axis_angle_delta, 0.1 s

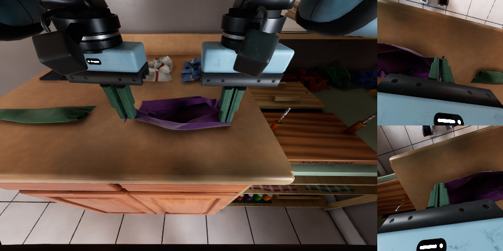R 419 -75 984, -6 0 -100, 3 100 0, 2. L 428 127 983, -5 2 -100, 4 100 2, 7. Base. Head 0 49. Camera 235 0 1159, 66 0 -75, 0 -100 0

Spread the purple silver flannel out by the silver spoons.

right position: 2.4 -0.1 1.0; rotation: 0.05 1.00 -0.04 0.5; gripper: 0.4
left position: 2.2 -0.1 1.0; rotation: 0.01 1.00 -0.01 0.5; gripper: 0.6
base: 0.0 0.0 0.0
head: 0.1 0.0
